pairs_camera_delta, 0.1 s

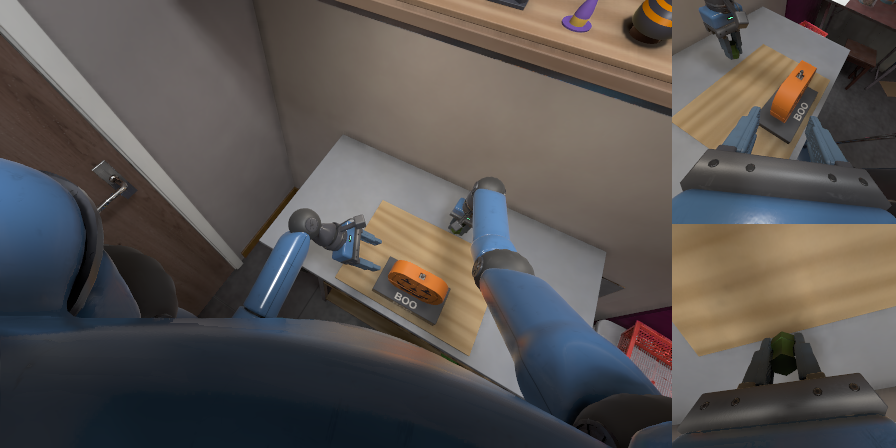R 410 13 967, 0 46 89, -80 -53 27, 31. L 104 82 770, 79 36 50, -12 88 -46, 64. Base. Camera 945, 0 -46 -89

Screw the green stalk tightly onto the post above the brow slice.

R: position x=+0 y=-7 z=-13 rotation rx=+0.0 ry=+0.0 rz=+0.1 grip=-10 | L: position x=+0 y=-7 z=-13 rotation rx=-0.1 ry=+0.0 rz=+0.0 | base forward=+0 left=+0 turn_left=+0.0
